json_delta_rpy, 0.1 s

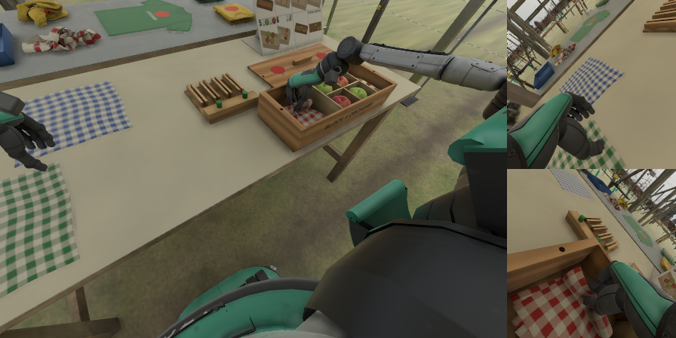R 504 -464 45, -1 0 -100, 85 52 -1, 0, tips 15 37 125, 21 52 126, 4 50 127, -13 47 122, -27 49 109. L 569 185 101, -1 0 -100, -99 15 1, 51, tips 15 -14 124, 21 -80 126, 4 -80 125, -13 -81 122, -27 -83 110. Base. Head -32 49. Camera 123 -41 454, 46 -35 -82, -52 -85 7

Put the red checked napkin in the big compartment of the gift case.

{"right": {"position": {"x": 1.1, "y": -0.6, "z": -2.7}, "rotation": {"roll": 0.2, "pitch": -0.4, "yaw": 0.1}}}
